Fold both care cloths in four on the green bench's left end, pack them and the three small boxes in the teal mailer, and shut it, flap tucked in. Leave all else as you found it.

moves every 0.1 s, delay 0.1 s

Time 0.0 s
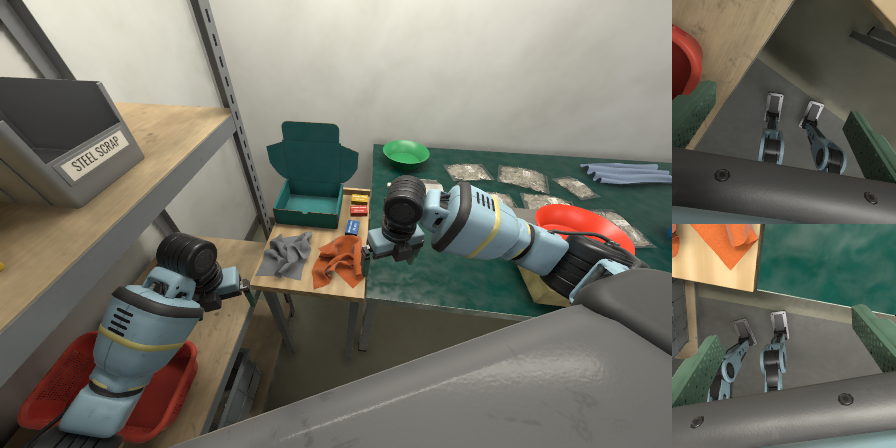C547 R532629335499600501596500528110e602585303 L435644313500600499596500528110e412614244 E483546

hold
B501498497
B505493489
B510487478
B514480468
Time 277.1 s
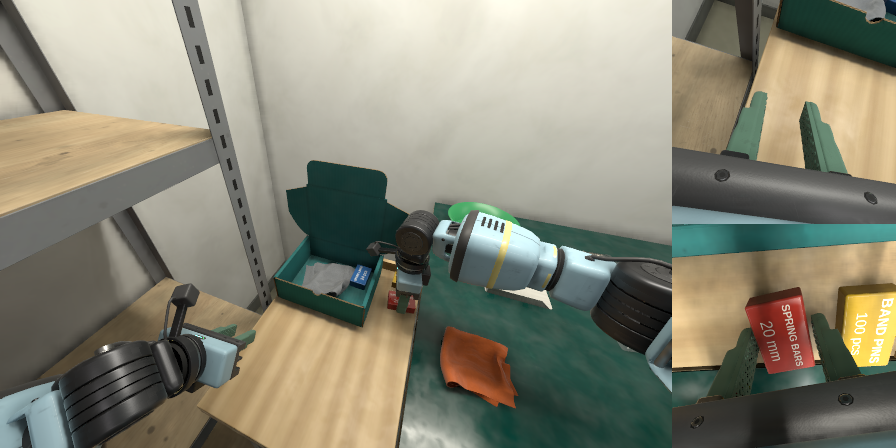C537 R540630343500600500523500597047e600567294 L457610310521571568595500470030e382597239 E492536

hold
R500500500500500500497
hold
R500500500500500500497
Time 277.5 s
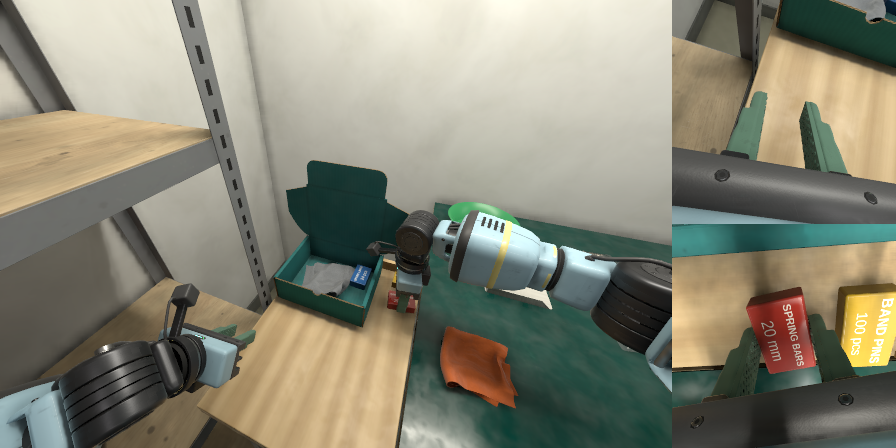C537 R540630343500600500523500597041e600567294 L457610310521571568595500470030e382597239 E492536

hold
hold
R500500500500500500497
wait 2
R500497500
R500493500
R500489500
R500487499
R500484499
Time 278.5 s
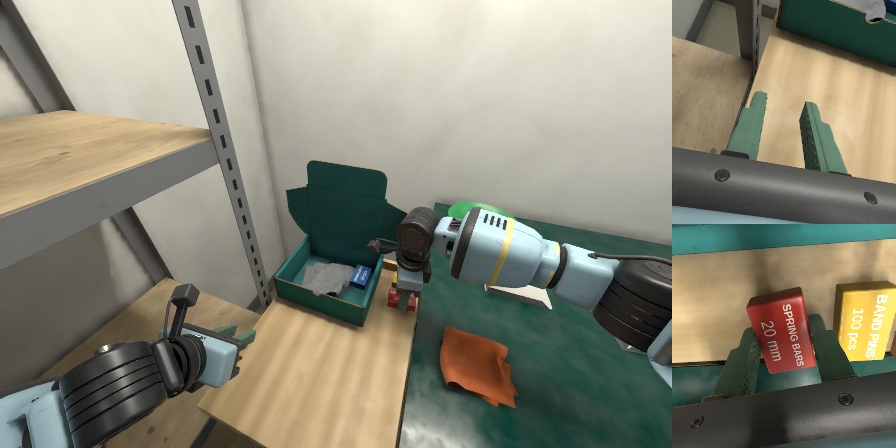C537 R540627343500600500523500597041e600566294 L457610310521571568595500470030e382597239 E492536

R499482499500501500500
R499480499500504500500
R498478498500507500500
R496475498500511500500
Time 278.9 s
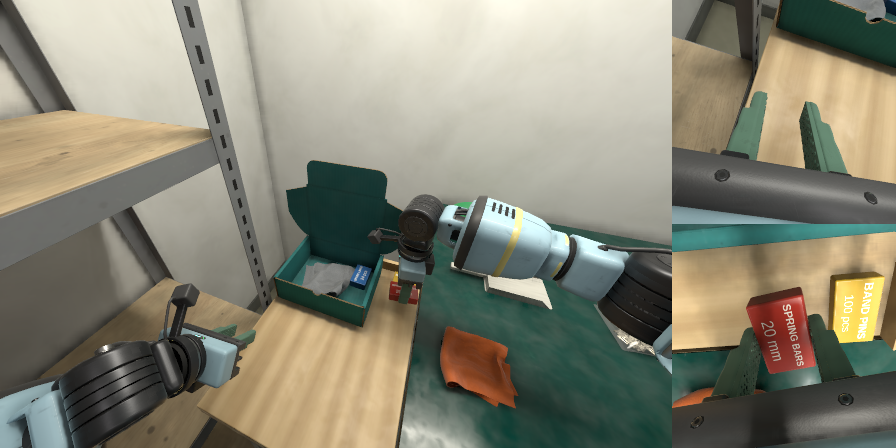C537 R540618343500600500527500596041e601562295 L457610310521571568595500470030e382597239 E492536

R493474498500515500500
R491479499500517500500e495490504
R490485499500518500500e493491505
R490492499499517500500
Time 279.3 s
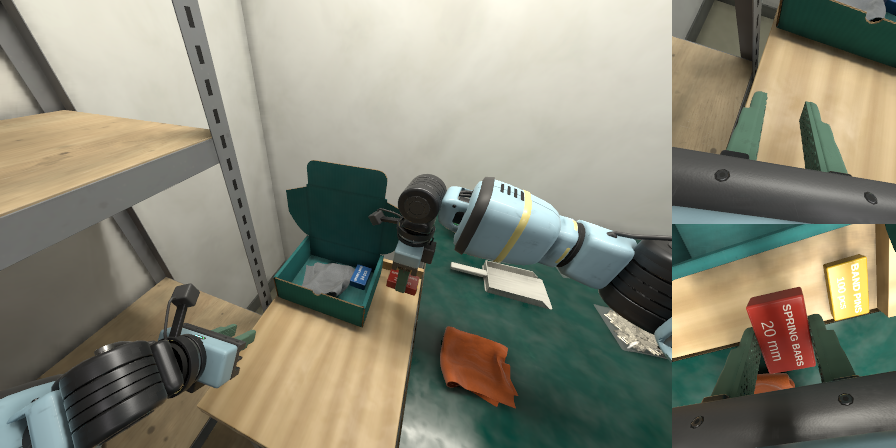C537 R537609342500600501545500589041e600559296 L457610310521571568596500470030e382597239 E492536

R490496500500517500500
R490498501500517499500
R489499501500517500500
R489499502500517500500
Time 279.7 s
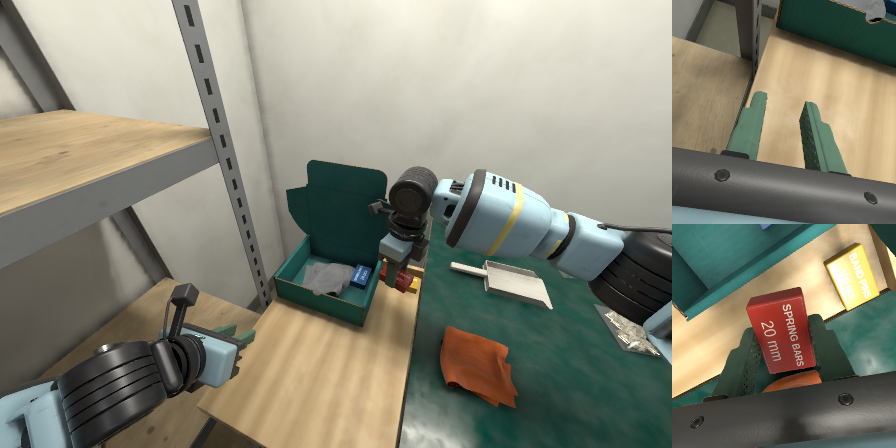C537 R533606342500600500567500574041e596558297 L457610310521571568595500470030e382597239 E492536

R488499502500517500500
R487499502500517500500
R487499502500517500500
R487499502500517500500
